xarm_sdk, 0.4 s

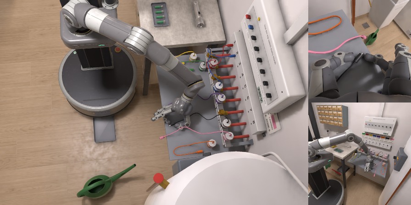R 584 430 9, 56 -42 -72, -53 -84 8, 27, tips 0 -26 157, 30 106 171, 0 24 161, -30 104 171. Base. Camera 955 191 1597, -30 9 -95, 11 99 6
arm.set_servo_cartesian([583.6, 430.4, 8.7, 173.7, -43.9, -27.9])
arm.set_gripper_position(150)
arm.move_thumb(0.0, -26.3, 157.1)
arm.move_index(30.3, 106.0, 171.3)
arm.move_middle(0.0, 23.8, 160.7)
arm.move_ring(-30.3, 104.5, 171.3)
base.move(0.0, 0.0, 0.0)

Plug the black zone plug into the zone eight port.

arm.set_servo_cartesian([583.8, 430.5, 7.1, 173.5, -43.8, -27.7])
arm.set_gripper_position(259)
arm.move_thumb(0.0, -42.1, 158.8)
arm.move_index(30.3, 119.2, 161.3)
arm.move_middle(0.0, 27.9, 160.2)
arm.move_ring(-30.3, 124.4, 157.2)
